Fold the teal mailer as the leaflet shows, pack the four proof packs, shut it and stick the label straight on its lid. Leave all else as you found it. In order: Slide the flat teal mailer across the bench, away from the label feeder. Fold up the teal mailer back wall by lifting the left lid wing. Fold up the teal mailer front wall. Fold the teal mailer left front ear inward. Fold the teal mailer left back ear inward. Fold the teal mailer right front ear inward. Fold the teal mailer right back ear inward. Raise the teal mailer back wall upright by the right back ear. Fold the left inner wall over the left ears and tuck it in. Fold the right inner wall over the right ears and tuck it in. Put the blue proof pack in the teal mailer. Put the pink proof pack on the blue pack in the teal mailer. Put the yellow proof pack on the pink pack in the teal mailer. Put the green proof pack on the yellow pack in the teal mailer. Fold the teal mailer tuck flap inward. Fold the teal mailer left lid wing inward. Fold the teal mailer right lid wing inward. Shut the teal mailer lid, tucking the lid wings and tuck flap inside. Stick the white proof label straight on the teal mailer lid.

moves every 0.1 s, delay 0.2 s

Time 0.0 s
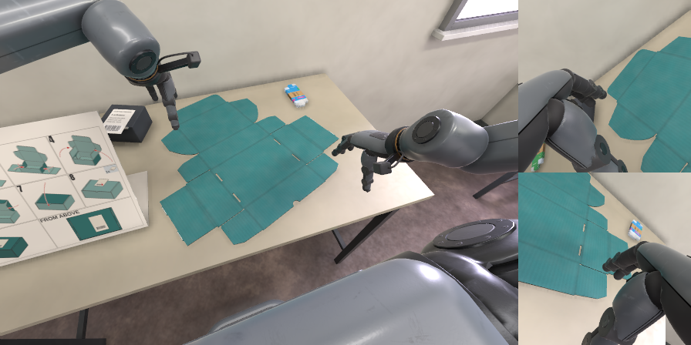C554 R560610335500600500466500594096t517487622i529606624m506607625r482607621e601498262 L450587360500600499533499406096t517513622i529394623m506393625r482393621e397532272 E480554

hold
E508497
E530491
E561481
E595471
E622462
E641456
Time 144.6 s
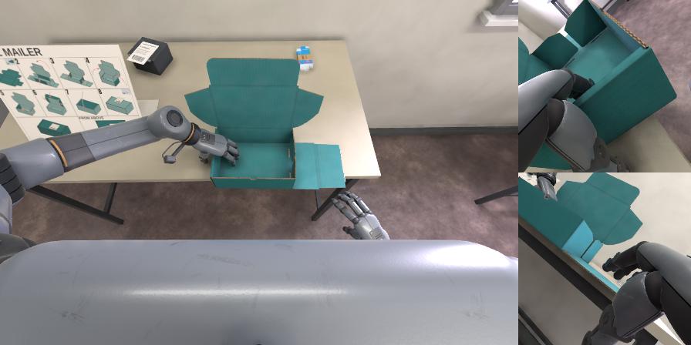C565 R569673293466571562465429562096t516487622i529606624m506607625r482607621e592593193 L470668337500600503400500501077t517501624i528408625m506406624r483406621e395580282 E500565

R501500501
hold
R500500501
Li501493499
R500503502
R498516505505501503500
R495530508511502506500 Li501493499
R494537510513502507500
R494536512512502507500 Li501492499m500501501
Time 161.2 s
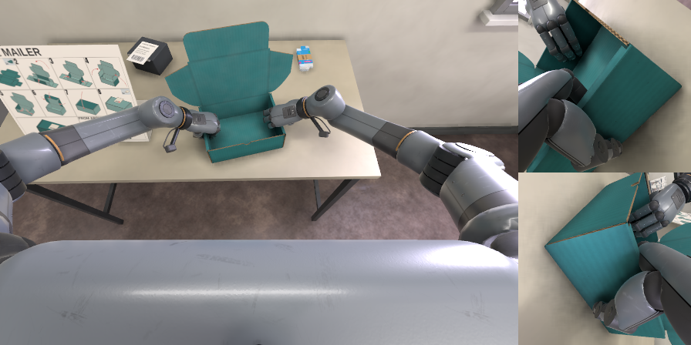C566 R519664375483585550403494477005t517539622i525560624m506561625r486564620e590591291 L461665360493596527402499479005t518476623i523454623m506455623r487450620e395579282 E500565

Rt500498500i500501500m500502500r500502500 Lt500501500i500498501m500498500r500498500
Rt500498500i500502500m500502500r500503500 Lt500502500i500497501m500498500r500497500
Rt500497500i500503500m500503500r500504500 Lt500503500i500495501m500496500r500496500
Rt500492501i501507500m500505500r500505500 Lt500507500i502484501m500487501r499486501
Rt500491501i500505500m500504500r500503501 Lt499505500i502476500m500482501
Rt500492501i500503500r500501501 Lt499501500i502478499m500484501r499490501
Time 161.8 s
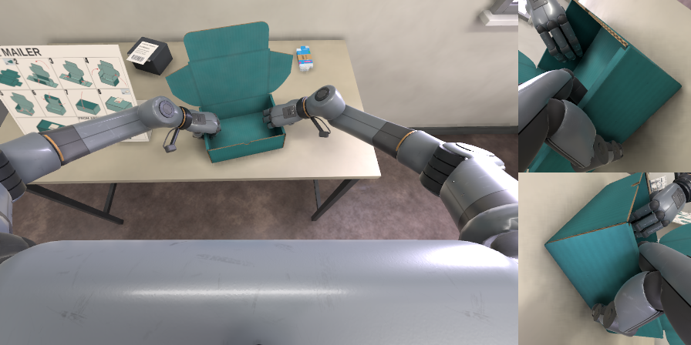C566 R519664375484585550403495477013t517535622i525564624m506565625r486567620e590591292 L461665360493596527402499479012t518480623i524452624m506451623r487446620e395579282 E500565

Rr500499500 Lt499497500i501489499r499494500
Lt500495500i500499500
Rr500499500 Lt500495500r500498500
Rt500499500 Lt500495500
Lt500495500
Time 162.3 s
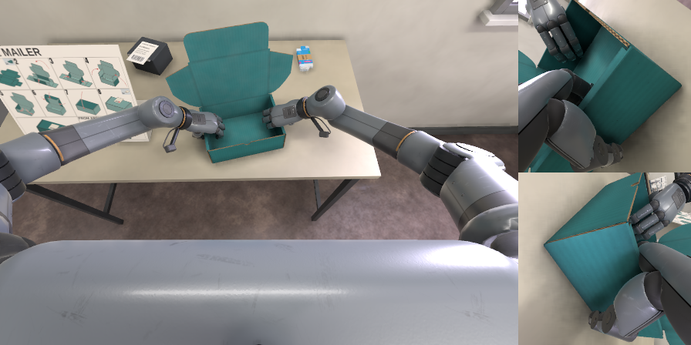C566 R519664375484585550403495477025t517527623i525568624m506568625r485569621e590591291 L461665360493596527402499479032t517480623i526431624m506433625r486432621e395579282 E500565

Lt500497500
hold
hold
R501493496t500496500i500504500m500504499r500504500 L501491497t500503500i500496500m500495500r500495500
R502483492t500491500i501509500m500509499r499509500 L501482493t500509500i501491500m500490500r499491500
R504470488m500508500 L502470488
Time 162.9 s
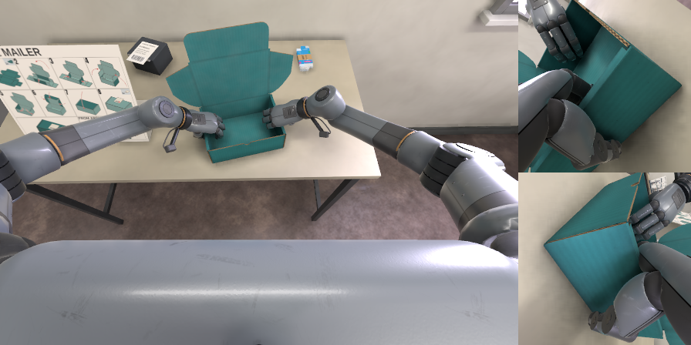C566 R519664375484585550403495477026t517526623i525568624m506568625r486568621e590591291 L461665360493596527402499479027t517476623i525432624m506432625r486432621e395579282 E500565

R505462485 L502463483t500505500m500495500
R507458483 L501459481
R508459482 L499460480
R508460483 L499459481
R507461483 L500460481
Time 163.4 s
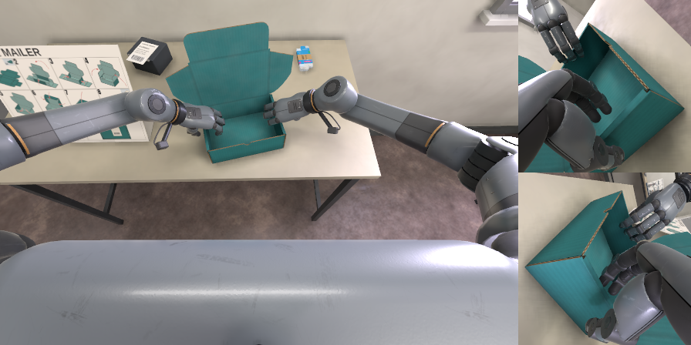C566 R521649369484585551403495477043t517517623i526577624m506577625r485577621e603582289 L461649353493596527402499479044t517484623i526423624m506423625r485423621e387567279 E500565

R505460482 L500460481
R502461481 L500462481
R501468485 L500468484
R500478489499500501500 L500478488
R500489495 L500489494
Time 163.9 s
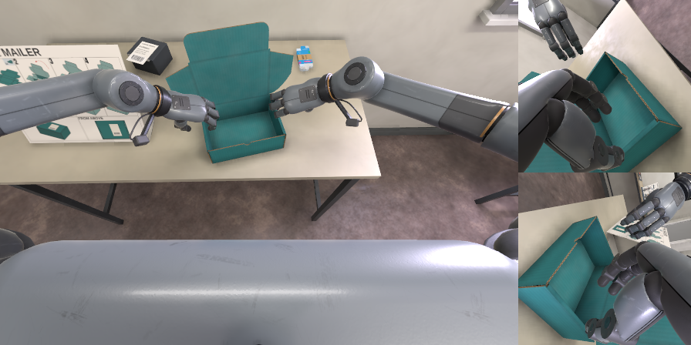C566 R524627359484584551403495477044t517517623i526577624m506577625r485577621e615567284 L461628343493596527402499479044t517484623i526423624m506423625r485423621e380551272 E500565

hold
hold
L500500501
hold
hold
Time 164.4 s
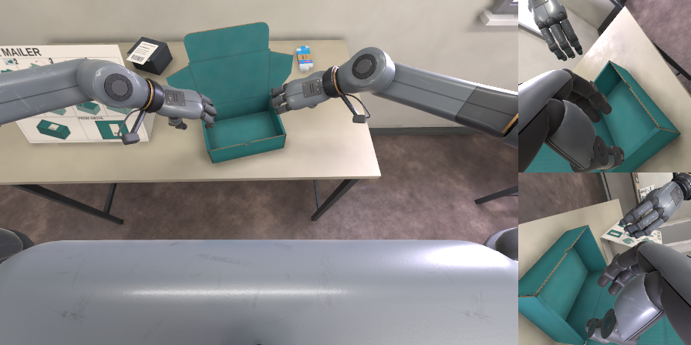C566 R524621356483585550403494477044t517517623i526577624m506577625r485577621e617563283 L461622340493596527402499479044t517484623i526423624m506423625r485423621e379547269 E500565

R500500498
R500499498 L500499500
hold
hold
hold
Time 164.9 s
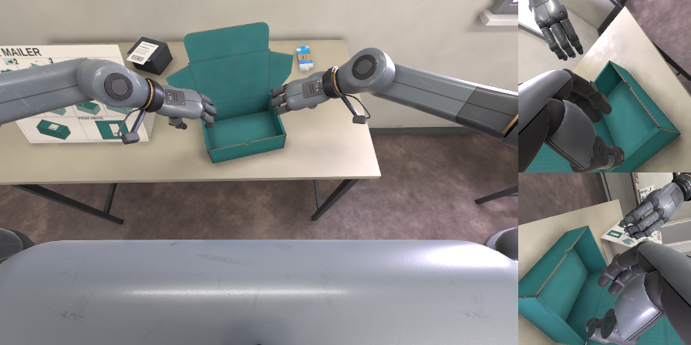C566 R524621356483585550403494477044t517517623i526577624m506577625r485577621e617563283 L461622340493596527402499479044t517484623i526423624m506423625r485423621e379547269 E500565

hold
L504498500500500498500
L511494499501501495500
L520489499502502491500
L526484500502501487500
L531478502503501484500
L533472504504500481500
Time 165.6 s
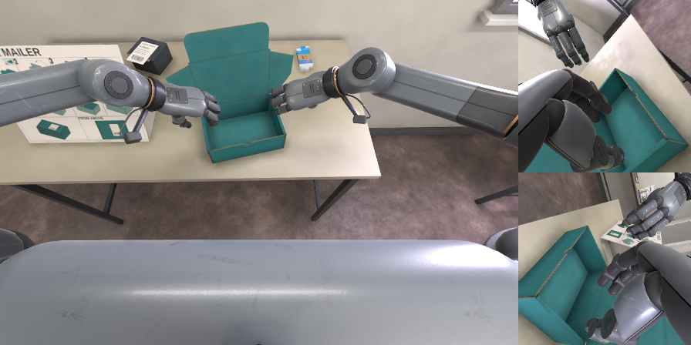C566 R524621356483585550403494477044t517517623i526577624m506577625r485577621e617563283 L466619340500596528402506480044t517484623i526423624m506423625r485423621e379548269 E500565

L533466507504498479500
L529461510504495477500e501519497
L523458514505492476500e501519495
L514458519504488476500e502524493
L504461523502485477500e502527490
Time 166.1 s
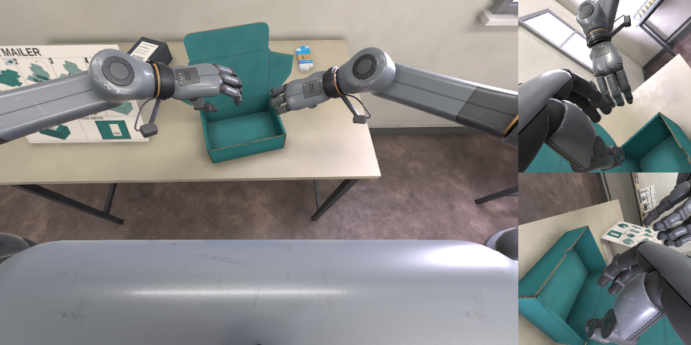C566 R524621356483585550403494477044t517517623i526577624m506577625r485577621e617563283 L483602343533588534411541479044t517484623i526423624m506423625r485423621e380556268 E500565

Re499503500 L492466527500482478500e502528487
L481474529498479481500e503528485
L468484531496475485500e504530482
L452493533494470490500e505530479
L439504530492468497500e505528477
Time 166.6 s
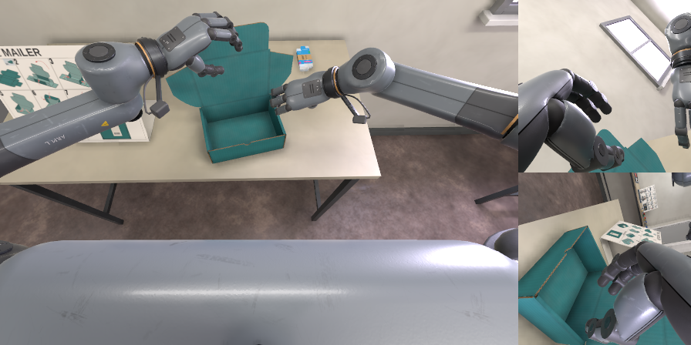C566 R524621356483585550403494477044t517517623i526577624m506577625r485577621e617564282 L484582356552570549444571459044t517484623i526423624m506423625r485423621e380568263 E500565

L432516520488469503500e506525476
L433526506484472507500e506523475
L437533493480477509500e506520475
L444537481477483509500e507518476
L452537472476488508500e507515477
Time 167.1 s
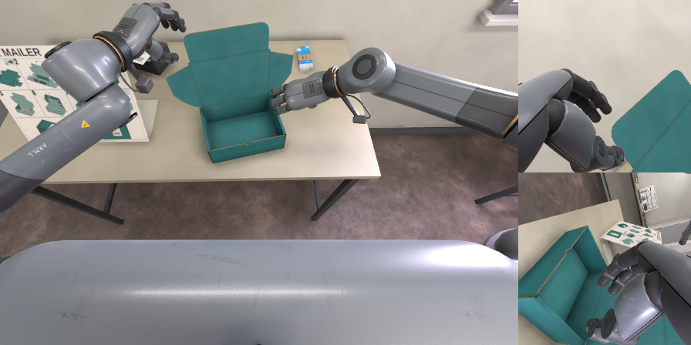C566 R524621356483585550403494477044t517517623i526577624m506577625r485577621e617564282 L452587369525578557478562425044t517484623i526423624m506423625r485423621e383581251 E500565

L460535466477492508500e506512478
L468531464478496507500e505509480
R500500500 L474526465480499505500e505506483
L481520467483500504500e504504486
L486515472486501503500e503503489
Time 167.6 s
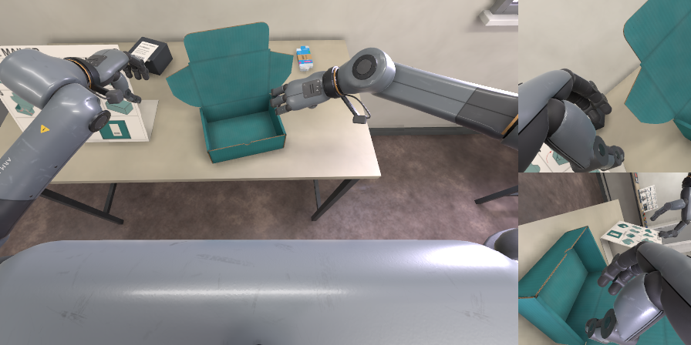C566 R524621356483585550403494477044t517517623i526577624m506577625r485577621e617564282 L427606353504597523489524403044t517484623i526423624m506423625r485423621e386589239 E500565

L490510479489502502500e502502493
L495506487493501501500e501501496
L498503494497500501500e500500499
hold
hold
